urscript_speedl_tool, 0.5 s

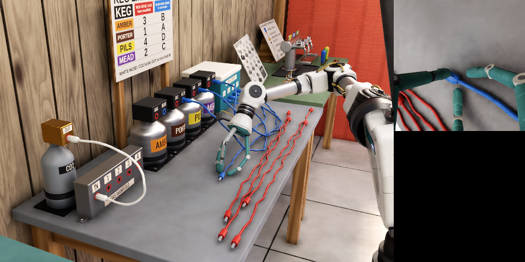R 91 628 1205, -36 74 -56, 41 67 62, 28, tips 0 -22 199, 18 8 199, -18 8 199. Base. Camera 643, 0 37 93, 100 0 0

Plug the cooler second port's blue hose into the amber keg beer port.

speedl(in_tool([0.000, 0.000, 0.000, 0.00, 0.00, 0.00]), a=5)
rq_move(238)
set_thumb([0.000, 0.000, 0.000])
set_index([-0.050, -0.032, -0.020])
set_middle([0.050, -0.032, -0.020])
set_base([-0.001, 0.000, 0.001])
